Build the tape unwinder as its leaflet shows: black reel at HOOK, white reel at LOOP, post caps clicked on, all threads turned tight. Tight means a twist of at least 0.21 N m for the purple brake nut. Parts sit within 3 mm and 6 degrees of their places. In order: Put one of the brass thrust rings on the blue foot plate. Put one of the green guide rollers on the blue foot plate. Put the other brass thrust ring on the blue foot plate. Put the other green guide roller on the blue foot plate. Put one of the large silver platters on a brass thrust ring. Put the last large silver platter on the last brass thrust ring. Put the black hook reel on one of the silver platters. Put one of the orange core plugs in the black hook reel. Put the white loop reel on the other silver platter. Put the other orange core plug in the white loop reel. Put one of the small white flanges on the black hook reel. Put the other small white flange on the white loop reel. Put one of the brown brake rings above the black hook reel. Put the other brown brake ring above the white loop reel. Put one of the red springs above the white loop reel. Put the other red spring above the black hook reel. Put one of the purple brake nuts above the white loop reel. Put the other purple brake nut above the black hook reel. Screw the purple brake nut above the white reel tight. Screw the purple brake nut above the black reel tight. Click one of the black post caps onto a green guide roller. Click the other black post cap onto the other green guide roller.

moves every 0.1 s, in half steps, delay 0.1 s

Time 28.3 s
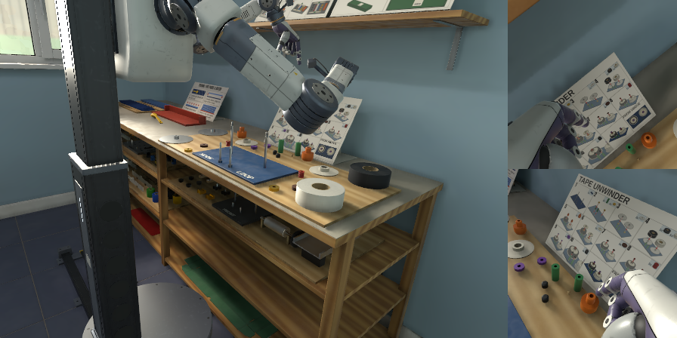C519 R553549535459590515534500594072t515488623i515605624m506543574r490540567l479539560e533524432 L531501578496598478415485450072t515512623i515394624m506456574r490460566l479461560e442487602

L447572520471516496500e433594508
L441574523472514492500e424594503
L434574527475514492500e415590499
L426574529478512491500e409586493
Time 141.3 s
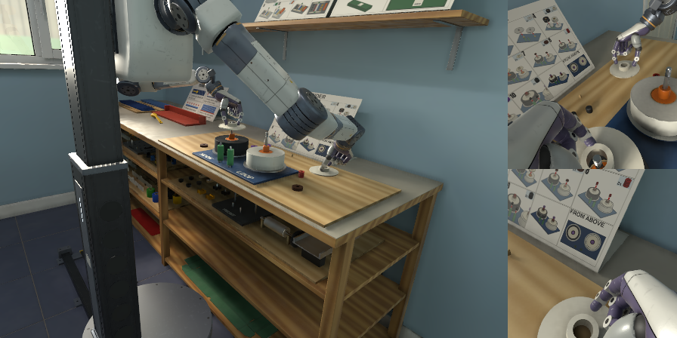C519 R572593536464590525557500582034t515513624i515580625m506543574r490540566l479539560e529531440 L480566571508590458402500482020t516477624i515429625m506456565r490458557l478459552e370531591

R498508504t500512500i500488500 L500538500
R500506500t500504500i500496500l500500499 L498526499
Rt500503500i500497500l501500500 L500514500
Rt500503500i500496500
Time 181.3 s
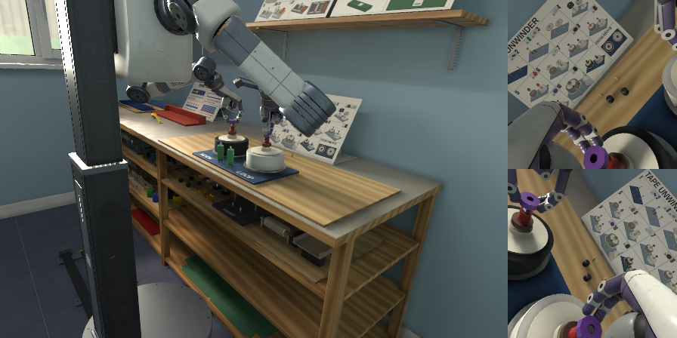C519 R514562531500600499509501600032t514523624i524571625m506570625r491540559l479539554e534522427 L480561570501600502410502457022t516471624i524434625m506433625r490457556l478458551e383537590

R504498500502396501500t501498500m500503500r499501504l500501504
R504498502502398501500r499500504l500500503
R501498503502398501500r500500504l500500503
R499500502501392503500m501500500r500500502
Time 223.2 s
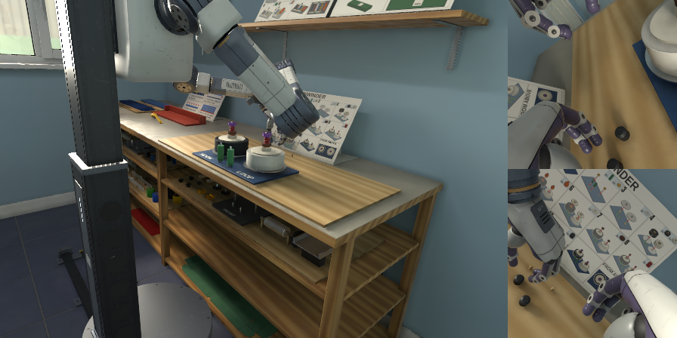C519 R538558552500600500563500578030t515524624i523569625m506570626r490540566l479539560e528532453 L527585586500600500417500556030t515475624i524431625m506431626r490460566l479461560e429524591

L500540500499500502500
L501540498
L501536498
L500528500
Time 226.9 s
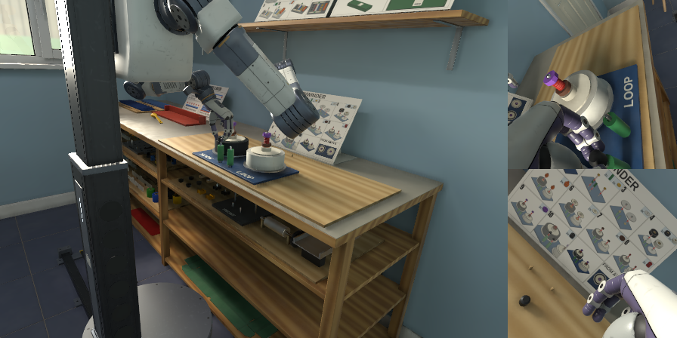C519 R538558552500600500563500578030t515524624i523569625m506570626r490540566l479539560e528532453 L472572540499600500406499533010t515466624i524440626m507441625r490457555l478458551e380533592

R490526528500486500500 L500502504492500494500
R485538542500474500500 L499502506491500491500
R481546551500464500500 L498504504
R479550554500460500500 L499508502497500496500
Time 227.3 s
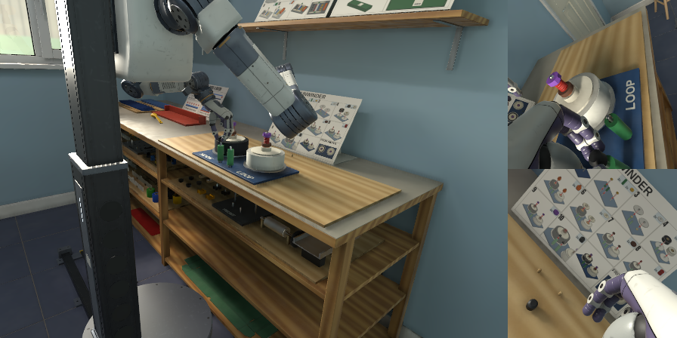C519 R536564558500600500553501585030t515524624i523569625m506570626r490540566l479539560e527533457 L472572540504600496406506533010t515466624i524440626m507441625r490457555l478458551e376532593

R480548552503458499500 L501512498
R481548551503458499500 L501516498
R482550547502460501500 L500514500
R485554542502462501500
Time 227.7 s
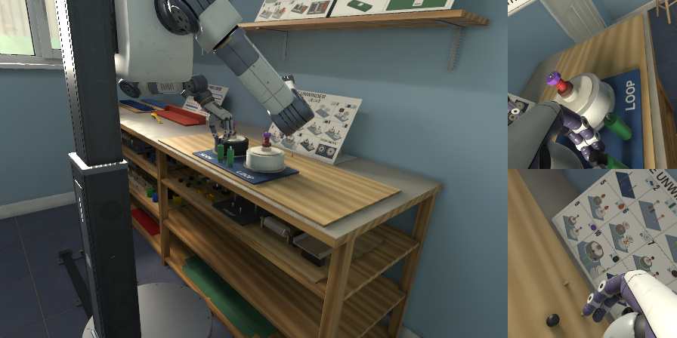C519 R532573567500600500531500595030t515524624i523569625m506570626r490540566l479539560e526533462 L472574540505600495406506533010t515466624i524440626m507441625r490457555l478458551e376532592

R489552530502470501500
R494544515501480498500
R499528506501488498500
hold
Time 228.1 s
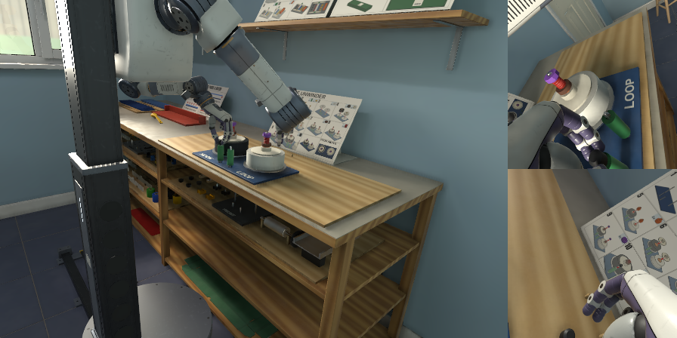C519 R530582574500600500510500599030t515524624i523569625m506570626r490540566l479539560e525532468 L472575540505600495406506533010t515466624i524440626m507441625r490457555l478458551e376532592

R500502500
hold
hold
L500506500t503482494i498510497m499509496r500500501l500500501
L500514500t504470487i497516494m498515493r500501501
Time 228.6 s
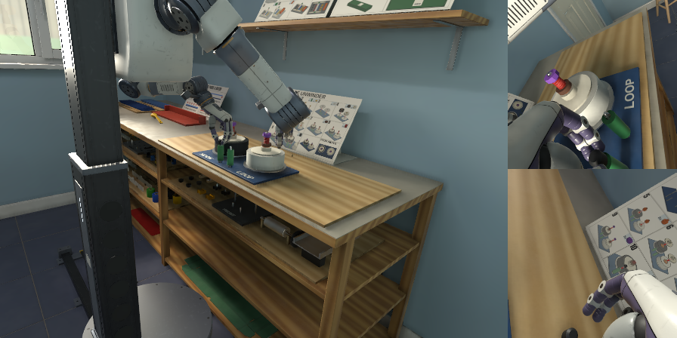C519 R530584574500600500508500600030t515524624i523569625m506570626r490540566l479539560e524532468 L472575540505600495406506533010t515466624i524440626m507441625r490457555l478458551e375532592

L500518500t506462479i496521491m498519489
L500518500t505462479m499517490
Li497522490m499516491r500499499
Ll501500499
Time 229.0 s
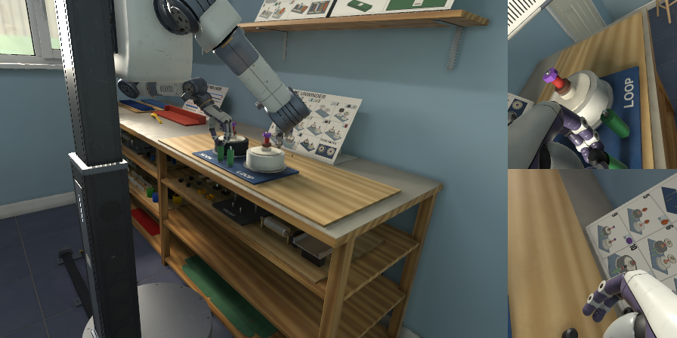C519 R530584574501600500508500600030t515524624i523569625m506570626r490540566l479539560e524532468 L472576540506600495406507533008t519465624i522439626m508444624r490458557l478458552e375532592

Lt500462480i495521491
L497510494i491516494
L498502495
L498492495i494520491
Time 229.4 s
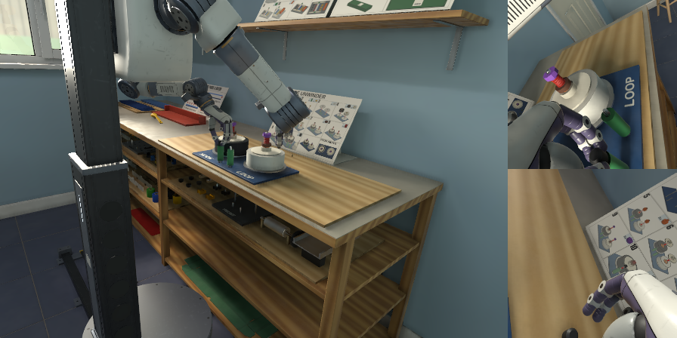C519 R530584574500600500508500600030t515524624i523569625m506570626r490540566l479539560e524532468 L472576541506600495406507533007t519465624i526441625m509444624r490457556l478458551e375532592

L500490496
hold
Lt500463480i499525489
hold
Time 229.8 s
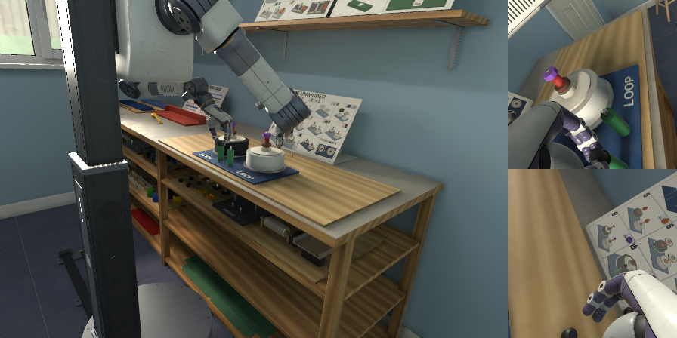C519 R530584574500600500508500600030t515524624i523569625m506570626r490540566l479539560e525532468 L472576541504600495406506533008t519464624i520438626m508443625r490457556l478458551e375532592

hold
R498514499 L500494496t499480492i502514495m498509496
R498528499499500502500 Lt501500500i501500500m501500500
R496538498 Lt500502500i499498500m501498500
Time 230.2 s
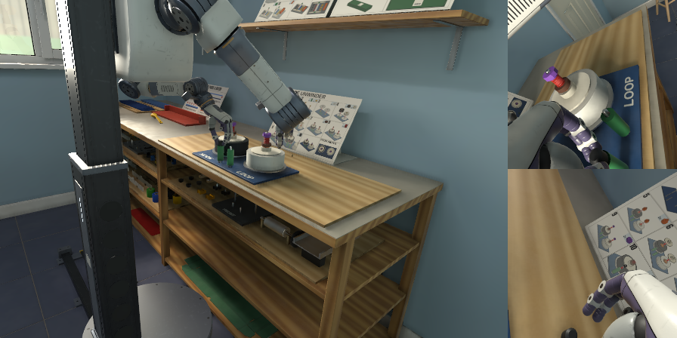C519 R530586574500600500508500600030t515524624i523569625m506570626r490540566l479539560e524533468 L472576541505600495406506532009t518465624i521438626m507443625r490457556l478458551e375532592

R499540497 Lt500503500i499496500m501496500
R499536497 L499484497t499507500i499492500m500489500r500501502l500501501
R499530497 L500468500t497508500i501495500m500489500r500504504l500502505
R500518500 L503440511496496503500t497506500i501499499m499492500r500501505l500501504
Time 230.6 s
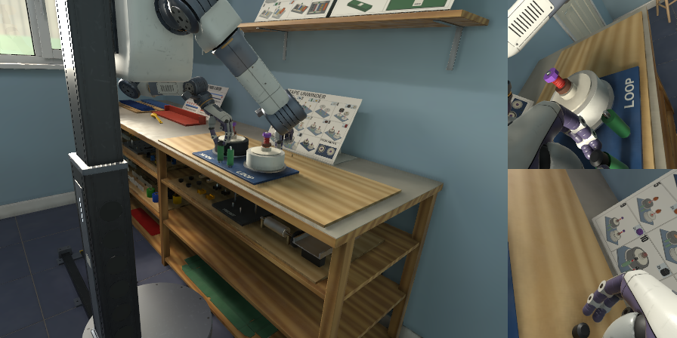C519 R530592574499600500508500600030t515524624i523569625m506570626r490540566l479539560e522534468 L472575540505600495406506533019t519470624i521433626m508438625r490457556l478459551e376532592

R500512500t500505500i500495500m500494500 L511422526494490503500t498505500i501498499m499495500r500501503l501502504
R499506502t500511500i500489500m500488500 L523412548488484505500t499509500i502492499m499492500r500499504l501501504
R500506500t500511500 L529416567483480507500i502492500l501501504
Rt500504500i500499500m500498499r500500499l500500499 L533420580480476508500t499505500r500499503
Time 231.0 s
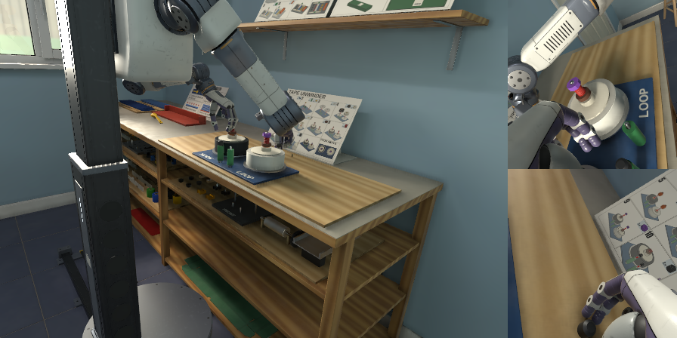C519 R530595574500600500508500600015t515531624i524561625m506561626r490540566l479539560e521535469 L475559546503599490403506525039t516480624i522426625m507425625r490459563l479461557e379526599

Rt501508498i499498499m500497498r500500497l500500497 L534422583480476508500r500500502
Rt501513496i499496498m500495497l501500497 L536422584481476506500
R500498500i499494498r500500497 L536422584482476504500r500501501
R500488500t501512496i499492498m500492497r500500497l501501497 L530430576482478504500r500501501
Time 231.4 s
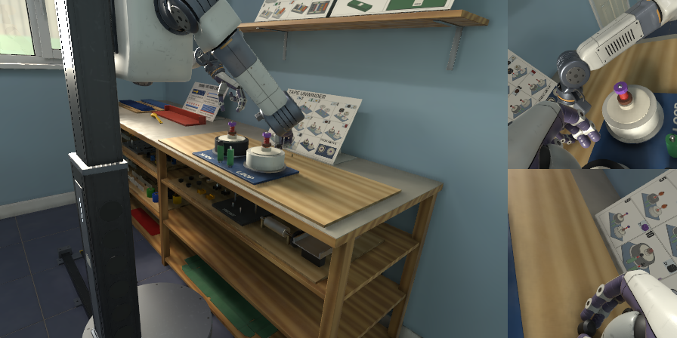C519 R530595574500600500508500600012t515534624i523561625m506561625r490540563l479539557e521535469 L481543562501597477400503508045t515483624i523423626m507423625r490459565l479461559e382518605

R496472498e514490494 L526436567485482503500
R489448487500498500500i499493498r500500497l500500498 L520454549490488502500
R474430473500496500500r500501497l500500498 L514470530
R454426454500492500500 L507486513
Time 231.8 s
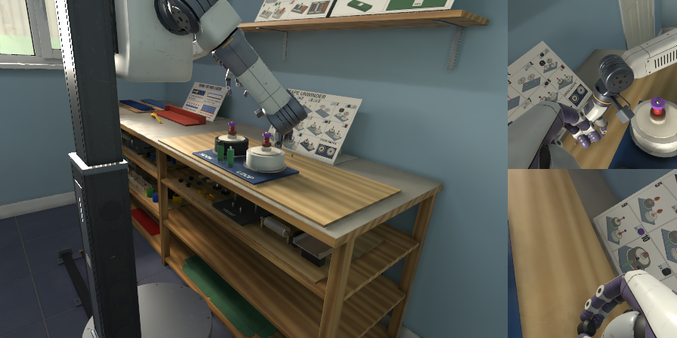C519 R529590573500600500507500600011t516534624i523560625m507560625r490540561l479540555e523534467 L486533573502595468400502498045t515483624i523423626m507423625r490460566l479461559e384514607

R437432438500490500500r500501497l500501498 L503494504500500500500
R429438429499488502500
R424444425499486502500
R422452424499486502500t500513496m499494498r500501499l500501499
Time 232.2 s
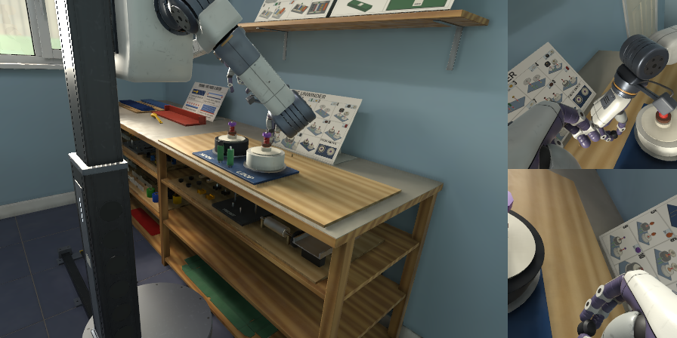C519 R516575560500600500500500600011t516534624i523560625m507560625r490541557l478541552e527533453 L487531575503595468400502497045t515483624i523423626m507423625r490460566l479461559e385514608

R421458421497486501500
R418464419497486501500
R417470417499486502500
R417480417499486502500
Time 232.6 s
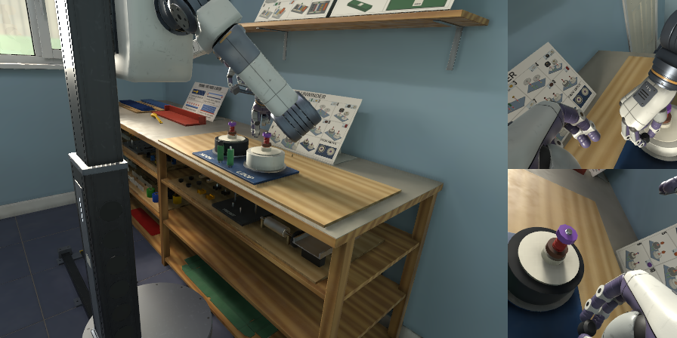C519 R503567547500600500492500600011t515534624i523560625m506560625r490542556l478542551e527533444 L487531575503595468400502497045t515483624i523423626m507423625r490460566l479461559e385514608

R418490419499488502500
R429512429497490501500
R442528443499492502500
R466536466500494500500
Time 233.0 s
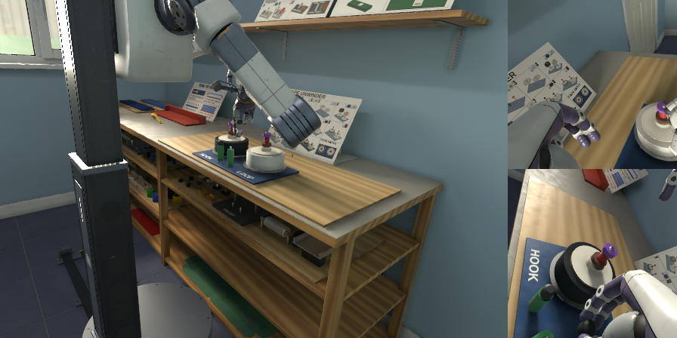C519 R487565531500600500484500599011t515534624i523560625m506560625r490542556l478542551e525534434 L487531574503595468400502497045t515483624i523423626m507423625r490460566l479461559e385514608

R483532485
hold
R500508500
hold
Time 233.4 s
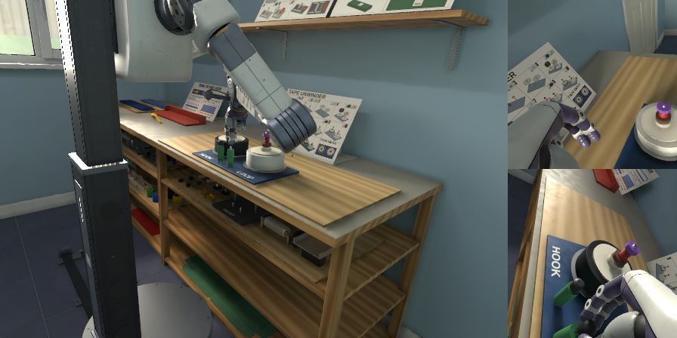C519 R483571527500600500482500598011t515534624i523560625m506560625r490542556l478542551e522535429 L487531575503595468400502497045t515483624i523423626m507423625r490460566l479461559e385514608

hold
hold
R499500502499500497500
R499502502500500496500
R499508502500500496500
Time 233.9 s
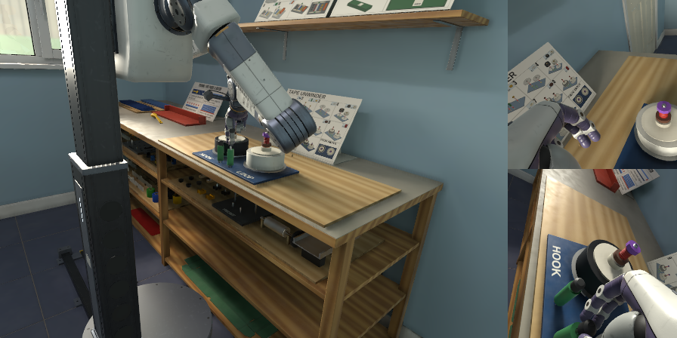C519 R483571527500600500482500598011t515534624i523560625m506560625r490542556l478542551e522535429 L487531575503595468400502497045t515483624i523423626m507423625r490460566l479461559e385514608

R500512500
R500514500
R500514500
R500510500
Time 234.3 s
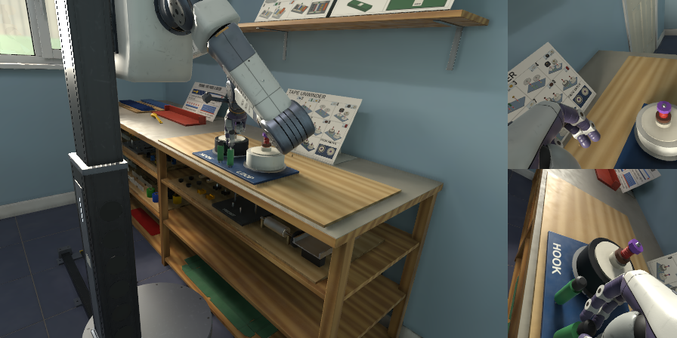C519 R483573527502600500482500598011t515534624i523560625m506560625r490542556l478542551e521536429 L487531575503595468400502497045t515483624i523423626m507423625r490460566l479461559e385514608

hold
hold
R500506500t502517494i499492497m500492496r499501500
R500514500t504529487i498486494m500486493e504498497
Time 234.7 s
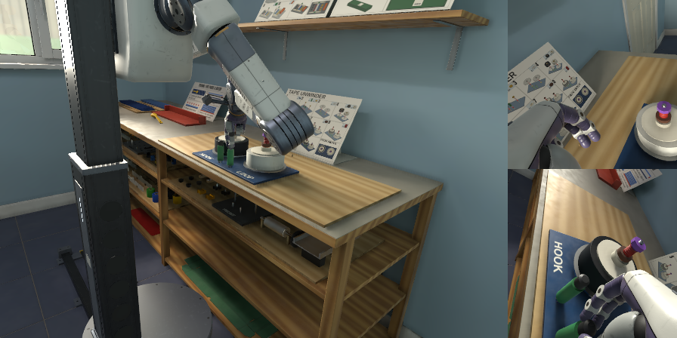C519 R483575527502600500482500598011t515534624i524560625m506560625r490542556l478542551e521536429 L487531575503595468400502497045t515483624i523423626m507423625r490460566l479461559e385514608

R500518500t505537481i497481492m499482491
R500516500t505537480m499482491
R500514500500500500500
hold
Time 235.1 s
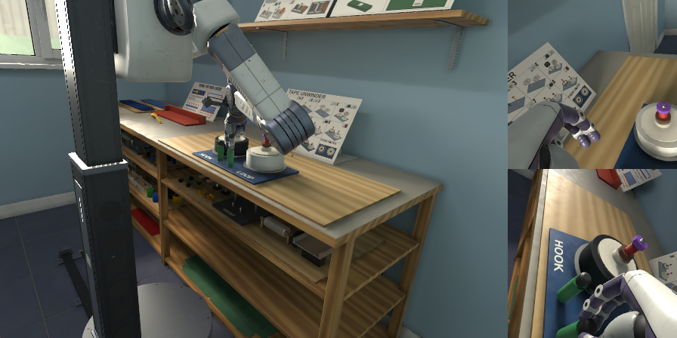C519 R483576527503600501482499598008t515535623i525557624m508558624r489543556l478542551e521536428 L487531574503595468400502497045t515483624i523423626m507423625r490460566l479461559e385514608

Rt505537480
hold
R496502498
R496492498 L499500502
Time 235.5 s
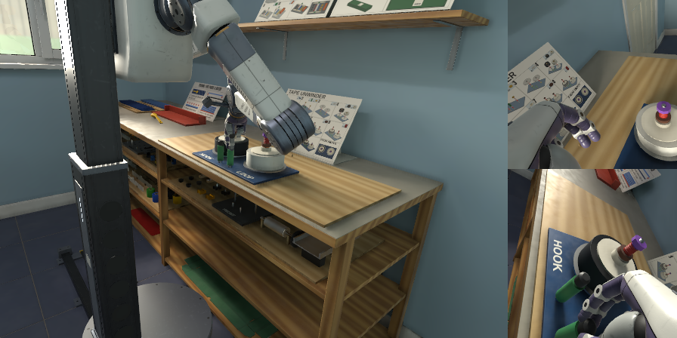C519 R483576527503600501482499598008t516535623i526557624m510558624r489543556l478542551e521536428 L487531574503595468400502497045t515483624i523423626m507423625r490460566l479461559e385514608

R496490498
hold
Rt506537480m495481490r500500499
hold
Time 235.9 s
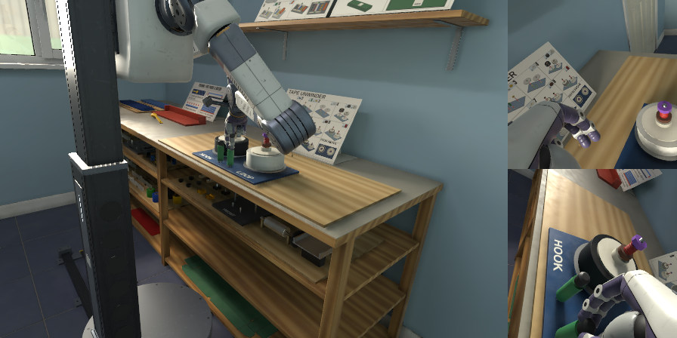C519 R483576527502600500482500598008t515535623i526558625m510559625r489543556l478542551e521536428 L487531575503595468400502497045t515483624i523423626m507423625r490460566l479461559e385514608

hold
R494494499t503520492i496491496m496490495
Rt500501500i499500500m499500500r500500501
R496496500t500498500i500502500m501502500
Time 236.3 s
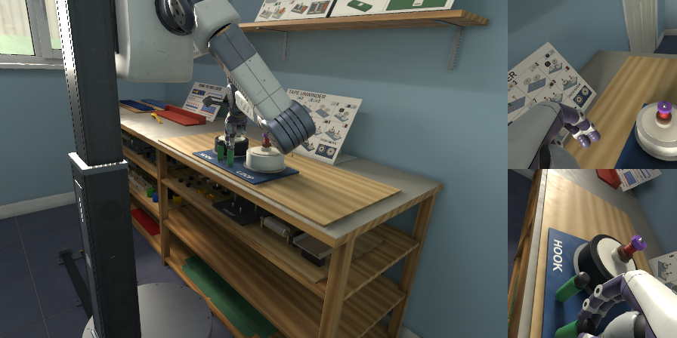C519 R483576527502600501482500598009t515535624i526558625m509559625r490543556l478542551e521536428 L487531575503595468400502497045t515483624i523423626m507423625r490460566l479461559e385514608

R497494501t500497500i501504500m502504500
R498484499t500492500i500509500m501509499r500499502l500499501
R500468500t500492500i499509500m499508499l500500503
R512442502498504504500t500495500i498504500m497504499r500498506l500499504
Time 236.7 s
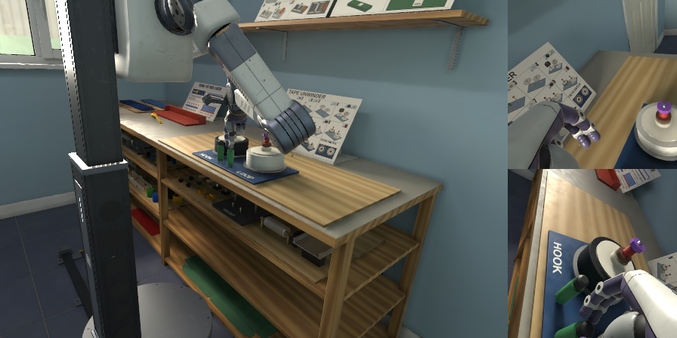C519 R483574527502600501482500598023t515528624i526566625m511567625r490542558l478541552e521536429 L487531575503595468400502497045t515483624i523423626m507423625r490460566l479461559e385514608

R528420508498510508500t500495500i498505500m497504500
R552412513497516514500t500492500i499508500m497508500r500500504l501498504
R572416517497520519500r500500502
R586420520498524521500m499504500r500500502l501499503
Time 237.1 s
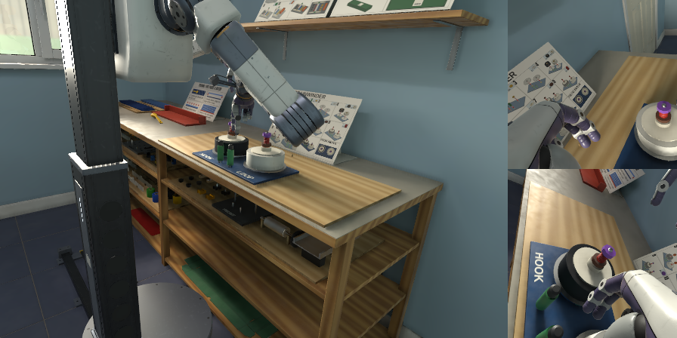C519 R489559529496600500489500599040t515520624i524574625m507575625r490540563l478539557e526532432 L487531575503595468400502497045t515483624i523423626m507423625r490460566l479461559e385514608

R588424521500526522500r500500502
R588424521501526523500
R586424520501524523500r500500501
R582428520502522522500
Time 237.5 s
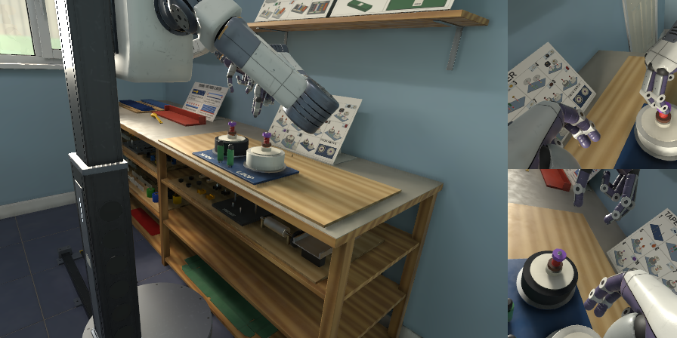C519 R506543533480598502506500600045t515517624i524576625m506577625r490540566l479539559e533524432 L487531575503595468400502497045t515483624i523423626m507423625r490460566l479461559e385514608

R572436517502518517500
R554454512502512510500
R532472508500506504500
R513486505
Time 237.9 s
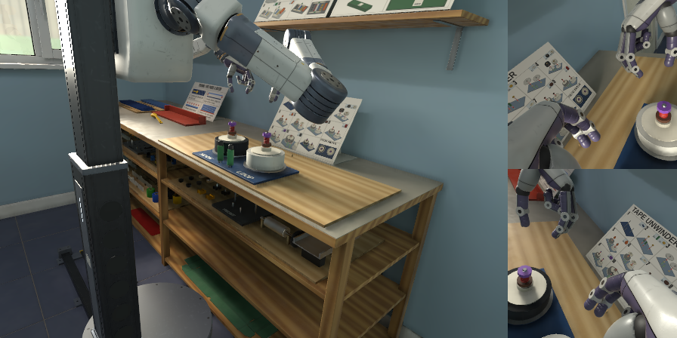C519 R519531536470595506517500599045t515517624i524576625m506577625r490540566l479539559e538518434 L487531575503595468400502497045t515483624i523423626m507423625r490460566l479461559e385514608

hold
hold
hold
hold
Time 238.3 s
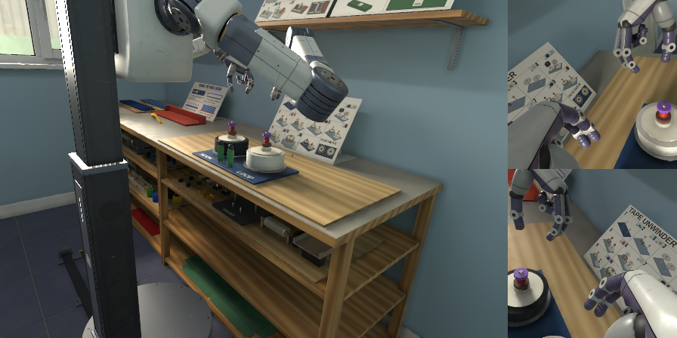C519 R519531536470595505517500598045t515517624i524576625m506577625r490540566l479539559e538518434 L487531575503595468400502497045t515483624i523423626m507423625r490460566l479461559e385514608

hold
hold
hold
hold
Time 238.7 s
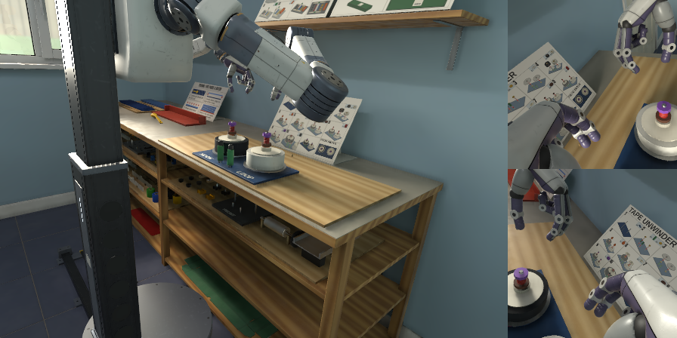C519 R519531536470595505517500598045t515517624i524576625m506577625r490540566l479539559e538518434 L487531575503595468400502497045t515483624i523423626m507423625r490460566l479461559e385514608

hold
hold
hold
hold
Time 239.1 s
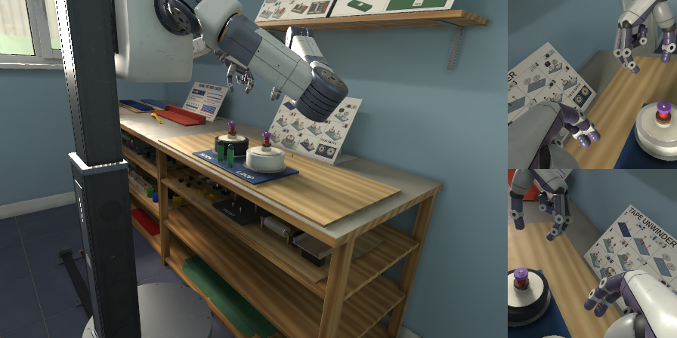C519 R519531536470595505517500598045t515517624i524576625m506577625r490540566l479539559e538518434 L487531575503595468400502497045t515483624i523423626m507423625r490460566l479461559e385514608

done
